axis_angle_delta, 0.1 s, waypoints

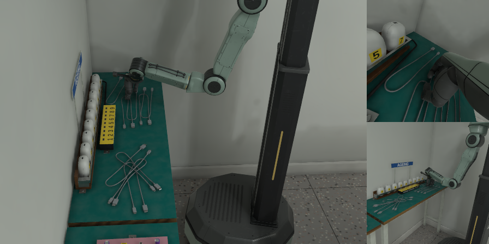R 622 -66 2, 17 4 -99, 26 -97 0, 8, tips 22 37 129, 24 75 131, 8 53 90, -14 48 80. Base. Camera 97 1732 1114, 11 -82 -56, -99 -16 4

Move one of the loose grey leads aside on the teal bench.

position: 0.1 0.0 -0.7; rotation: -0.45 0.89 -0.11 0.4; gripper: 0.8; thumb: 0.0 0.0 0.0; index: 0.0 0.0 0.0; middle: 0.0 0.0 0.0; ring: 0.0 0.0 0.0
base: 0.0 0.0 0.1
